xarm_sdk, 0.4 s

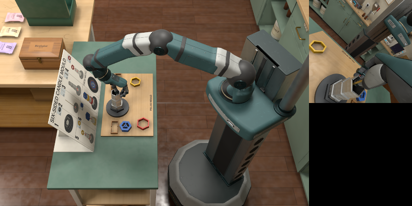R 440 -355 139, 7 7 -100, -82 57 -2, 0, tips 14 40 125, 24 55 126, 6 56 126. Base. Camera 788 530 1418, -30 -48 -82, -86 51 2
arm.set_servo_cartesian([439.6, -354.8, 138.9, -178.7, 5.5, -124.5])
arm.set_gripper_position(4)
arm.move_thumb(14.0, 39.7, 125.0)
arm.move_index(24.3, 54.5, 125.9)
arm.move_middle(6.2, 55.7, 125.5)
base.move(0.0, 0.0, 0.0)

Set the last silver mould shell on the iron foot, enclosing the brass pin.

arm.set_servo_cartesian([439.2, -355.9, 137.2, -178.9, 5.6, -124.6])
arm.set_gripper_position(58)
arm.move_thumb(14.3, 37.1, 124.7)
arm.move_index(24.3, 58.5, 125.9)
arm.move_middle(6.2, 56.9, 125.3)
